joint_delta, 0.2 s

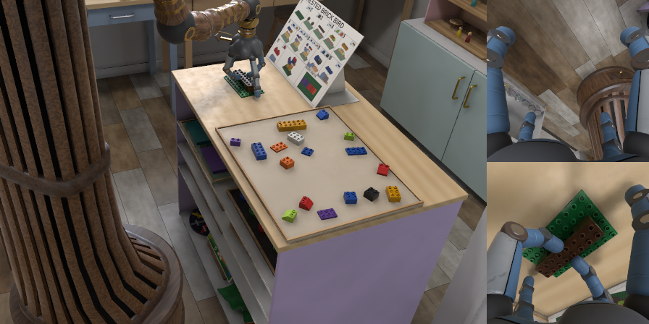R joints -26 28 37 62 -15 -85 31, 713 -179 809, 1 1 -100, 80 -60 0, 25, tips 0 -23 162, 115 0 177, 0 22 161, -116 0 177. L joints -32 24 105 68 -26 -64 85, 428 493 640, 0 0 -100, 85 -53 0, 195, tips 0 110 179, 110 0 179, 0 -110 179, -110 0 179. Torso joints 572. Base. Camera -848 -930 1787, 71 33 -62, 46 -89 5

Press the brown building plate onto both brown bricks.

R507501501479502522498485t500516489i501500499m500478484r500500500 L501501498499498499501500 T499 B500500500
